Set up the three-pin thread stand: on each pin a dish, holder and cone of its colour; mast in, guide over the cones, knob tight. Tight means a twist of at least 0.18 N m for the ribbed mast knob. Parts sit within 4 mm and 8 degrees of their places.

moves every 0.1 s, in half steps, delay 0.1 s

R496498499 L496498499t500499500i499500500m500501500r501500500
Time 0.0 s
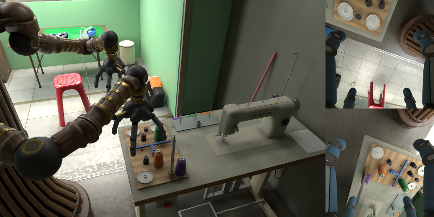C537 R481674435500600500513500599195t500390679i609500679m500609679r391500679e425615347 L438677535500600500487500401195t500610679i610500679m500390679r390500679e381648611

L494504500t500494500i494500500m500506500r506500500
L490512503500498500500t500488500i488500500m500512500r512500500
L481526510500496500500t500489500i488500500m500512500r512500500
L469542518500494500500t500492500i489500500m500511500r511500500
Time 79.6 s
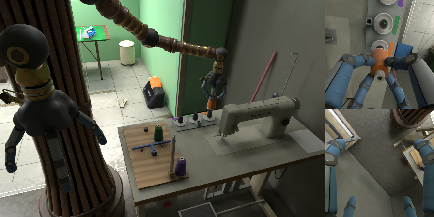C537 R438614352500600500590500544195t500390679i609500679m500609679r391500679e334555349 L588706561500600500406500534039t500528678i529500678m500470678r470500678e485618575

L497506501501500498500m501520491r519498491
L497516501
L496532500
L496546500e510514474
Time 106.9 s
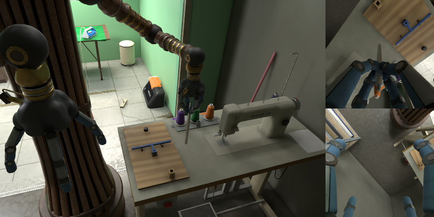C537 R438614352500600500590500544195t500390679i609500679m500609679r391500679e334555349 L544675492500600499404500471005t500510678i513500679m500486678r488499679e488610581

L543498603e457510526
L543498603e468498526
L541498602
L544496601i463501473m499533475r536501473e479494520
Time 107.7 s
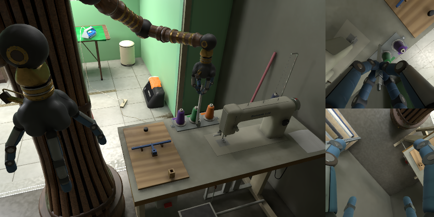C537 R438614352500600500590500544195t500390679i609500679m500609679r391500679e334555349 L563676533500600499404500471005t500510678i512500679m500486678r488499679e475609592

L513502537
L503502514
L499500504
hold
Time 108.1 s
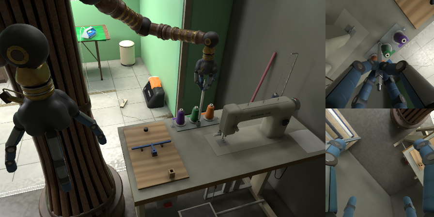C537 R438614352500600500590500544195t500390679i609500679m500609679r391500679e334555349 L566677540500600499404500471005t500510678i512500679m500486678r488499679e475608593

hold
hold
L497502501
L497506501
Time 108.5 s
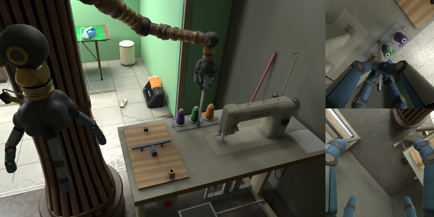C537 R438614352500600500590500544195t500390679i609500679m500609679r391500679e334555349 L566677540500600500404500471005t500510678i512500679m500486678r488499679e475608593

L497506501500498500500
L496506500
L496502500
hold
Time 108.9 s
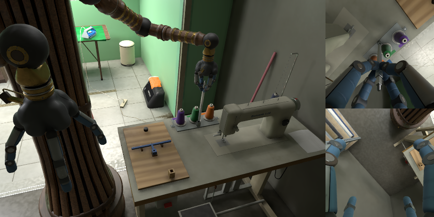C537 R438614352500600500590500544195t500390679i609500679m500609679r391500679e334555349 L566679540500600500405500470005t500510678i512500679m500486678r488499679e475609592

hold
hold
L497502501
L497508501
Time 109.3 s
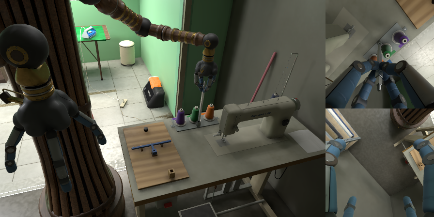C537 R438614352500600500590500544195t500390679i609500679m500609679r391500679e334555349 L566679540500600500405500470005t500510678i512500679m500486678r488499679e475609592

L497512501
L497512501
L497518501
L497524501
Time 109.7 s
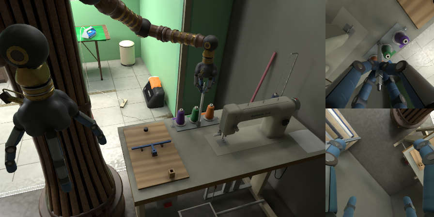C537 R438614352500600500590500544195t500390679i609500679m500609679r391500679e334555349 L566683540500600500405500470005t500510678i512500679m500486678r488499679e474610591

L496532500
L496534500
L497526503t500477484i464502473r536502473
L497514501500500500500
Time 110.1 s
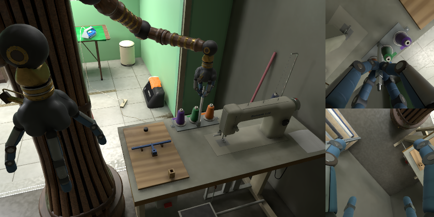C537 R438614352500600500590500544195t500390679i609500679m500609679r391500679e334555349 L566690540500600499405500470005t500510679i512500679m500486678r488499679e473613590

hold
hold
hold
Lt500482489i471501481m499526482r528501481
Lt500494497i490501495m500509495r510500495
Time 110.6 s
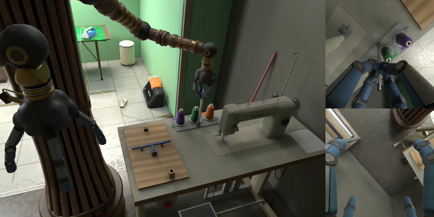C537 R438614352500600500590500544195t500390679i609500679m500609679r391500679e334555349 L566691540500600500405500470006t500511679i513500680m500485678r487500680e474613589

L497496501t500501500i501500500m500499500r499500500
L497494501t500501500m500499500r499500500
L497484501t500501499i501500499m500499499r499500499
L497470501t500502499i501500499m500499499r499500499
L497444501t500506499i506500499m500495499r494500499
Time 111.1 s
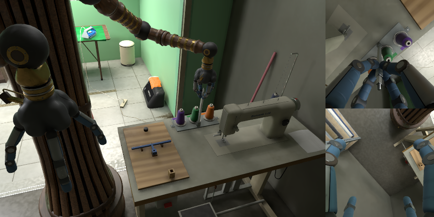C537 R438614352500600500590500544195t500390679i609500679m500609679r391500679e334555349 L566689540500600500405500470011t500513679i515500680m500483679r485499680e474612590

L494428498t500512500i512500499m500488500r488500499
L489434485t500515501i515500500m500484501r485500500
L481452467500498500500t500517500i517500500m500482501r483500500
L466480444499494502500t500514500i515500500m500485500r485500500
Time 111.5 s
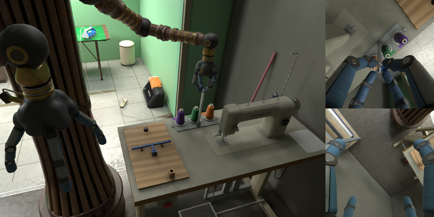C537 R438614352500600500590500544195t500390679i609500679m500609679r391500679e334555349 L565676538500600500405500470037t500527679i527500679m500471678r473499679e475609592

L451506429499488502500t500509500m500492500
L437530430502482501500m500498500
L429544440500478500500
L423552450500474500500
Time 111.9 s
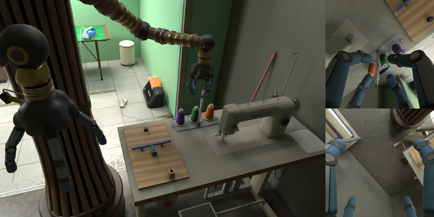C537 R438614352500600500590500544195t500390679i609500679m500609679r391500679e334555349 L552680522500600500409500458059t500539679i539500679m500461678r461500678e470618587

L421556460500472500500e449552476
L420560462500472500500e447548477
L422560465499474502500
L422560465499474502500
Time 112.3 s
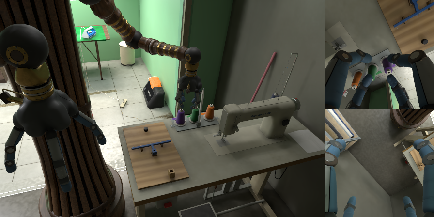C537 R438614352500600500590500544195t500390679i609500679m500609679r391500679e334555349 L538692514500600500419500442058t500539679i540500679m500461678r461500679e457629582

L422560465500472500500
L420560464500472500500e439536474
L420558464500472500500e447528477
L420558462499472502500e449524476
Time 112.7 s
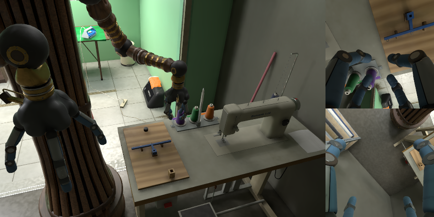C537 R438614352500600500590500544195t500390679i609500679m500609679r391500679e334555349 L519707505501600500435501424058t500539679i540500679m500461678r460499679e443637577

L422558458499474502500e454522475
L424558459500478500500e461520478
L424556457500482500500e467516480
L431552458499486502500e475514482
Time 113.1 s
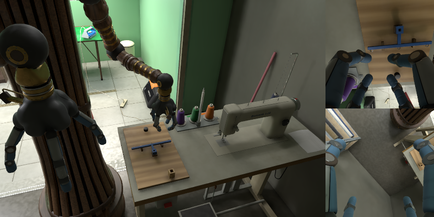C537 R438614352500600500590500544195t500390679i609500679m500609679r391500679e335555349 L504719497500600500448500415058t500539679i540500679m500461678r460499679e433640573

L437546462499492502500e485510483
L455536473500496500500
L472522483
L486508492
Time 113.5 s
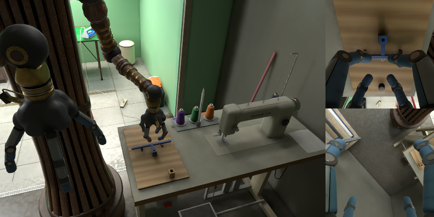C537 R438614352500600500590500544195t500390679i609500679m500609679r391500679e335555349 L493728489500600501453501412058t500539679i540500679m500461678r460499679e430642571

L494500498
hold
hold
hold
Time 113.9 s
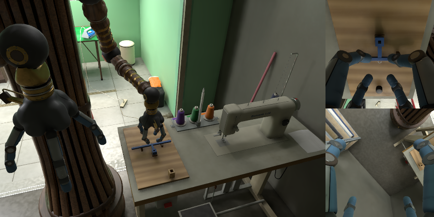C537 R438614352500600500590500544195t500390679i609500679m500609679r391500679e335555349 L492729488500600500453500412058t500539679i540500679m500461678r460499679e430642571

hold
hold
L497508501t500497500i498500500m500502500r502501500
L497522501t500495500i496500500m500504500r504501500
L499538502t500495500
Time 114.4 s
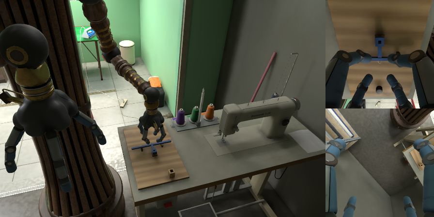C537 R438614352500600500590500544195t500390679i609500679m500609679r391500679e335555349 L492731488500600500453500412054t500536679i538500679m500463678r462500679e430642570

L499550502t500495500i496500500m500504500r504500500e507506488
L499544502t500495500i496500500m500504500r504500500
L497532501498500499500t500495500i496500500m500504500r504500500
L497520501t500495500i496500500m500504500r504500500
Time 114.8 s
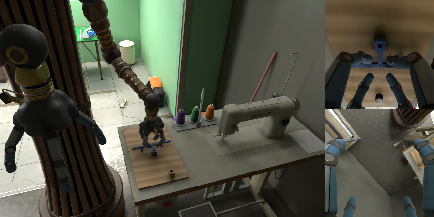C537 R438614352500600500590500544195t500390679i609500679m500609679r391500679e334555349 L493740488500600500453500412044t500531679i534500679m500467679r466500679e430643568

L497512501t500495500i496500500m500504500r504500500
L497506501t500495500i496500500m500504500r504500500
Lt500495500i495500500m500504500r505500500
Lt500495500i495500500m500504500r505500500
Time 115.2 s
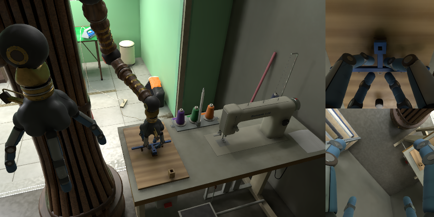C537 R438614352500600500590500544195t500390679i609500679m500609679r391500679e334555349 L493743488500600500453500412033t500524679i529500679m500471679r471500679e430644568

Lt500495500i495500500m500504500r505500500
Lt500494500i495500500m500505500r505500500
Lt500494500i495500500m500505500r505500500
Lt500499499i495500500m500505500r502500500
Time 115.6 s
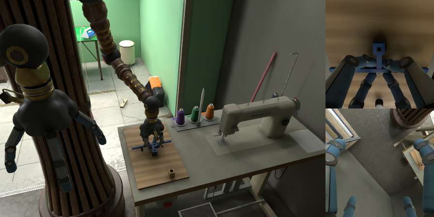C537 R438614352500600500590500544195t500390679i609500679m500609679r391500679e334555349 L493742488500600500453500412023t500518680i524500679m500476679r476500679e430643568

Lt500495497i494500497m500505497r506500497
Lt500488493i484500491m500515491r516500491
Lt500480488i475501484m500523485r526501484
L497496501t500480487i473501482m501524485r527502483
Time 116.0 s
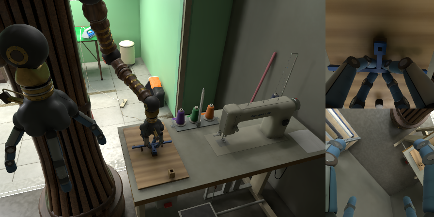C537 R438614352500600500590500544195t500390679i609500679m500609679r391500679e334555349 L493742488500600500453500412014t500516678i521499678m498482676r481497677e430643568

L497490501t500481488i474502483m502521487r523505485
L499482502m504519489r520507488
L503474508r520508488
L510468517e506494511
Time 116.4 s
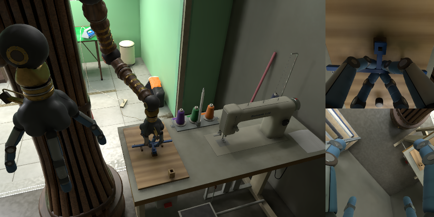C537 R438614352500600500590500544195t500390679i609500679m500609679r391500679e334555349 L493739489500600500453500412013t500515678i520499677m498483675r483496676e430643569

L526456536e508490518
L543446556i474502483m505518489r520509488e508486524
L550438565e506482528
L550434569i473502483m506518490r520510488e506480528
